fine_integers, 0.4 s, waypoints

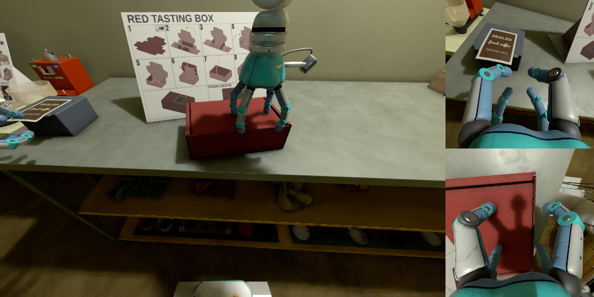R 456 -75 89, -5 -1 -100, -77 63 3, 98, tips 0 -56 123, 55 0 123, 0 55 123, -57 0 123. L 413 433 94, 88 -3 -47, 37 -57 74, 40, tips 0 27 123, 27 0 123, 0 -27 123, -27 0 123. Base. Head 0 43. Camera 159 0 270, 73 0 -68, 0 -100 0
45573,-7489,8941,13227,-27972,-204,9770,0,-5582,12298,5548,0,12319,0,5528,12328,-5726,0,12304,41285,43319,9435,20761,10658,12193,4001,0,2685,12310,2706,0,12290,0,-2656,12301,-2703,0,12312,0,0,0,-10,7496

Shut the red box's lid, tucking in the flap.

45332,-7680,8417,13150,-27726,-92,9807,0,-5600,12301,5584,0,12316,0,5484,12310,-5026,0,12402,42022,49415,9365,22415,8565,13040,4031,0,2694,12309,2638,0,12309,0,-2689,12311,-2650,0,12281,-5,0,1,-10,7491
